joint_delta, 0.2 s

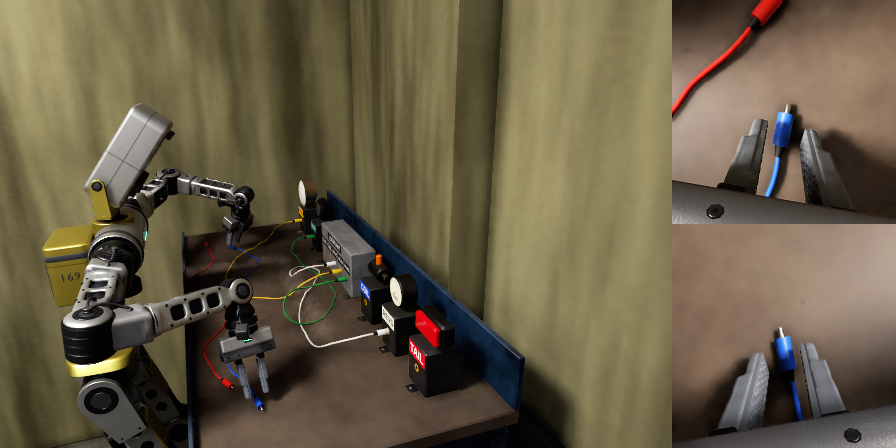R joints 73 94 -78 123 -115 94 -71, 325 -488 36, 7 -42 -90, -99 -17 0, 28. L joints 108 68 -117 102 -95 102 -23, 375 431 36, -24 35 -91, 82 57 0, 28. Torso joints 442. Base. Camera 254 -1379 699, 27 91 -33, 95 -29 -4

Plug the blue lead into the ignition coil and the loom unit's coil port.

R483498483491483470508500 L501501467501494469503500
